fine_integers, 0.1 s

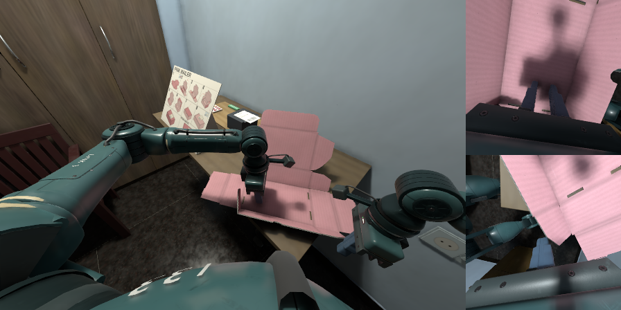R 309 -193 31, -9 15 -99, 97 -23 -12, 0. L 414 21 16, 0 -18 -98, -100 -2 0, 24. Base. Camera 108 23 439, 73 21 -65, 28 -96 0
30904,-19291,3095,-23363,-18336,-322,0,41383,2134,1624,21468,-21053,1962,2389,0,0,0

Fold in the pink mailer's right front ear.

34179,-19099,2891,-23232,-18240,-418,25,41368,2222,545,21454,-21020,1853,2389,6,-18,-3
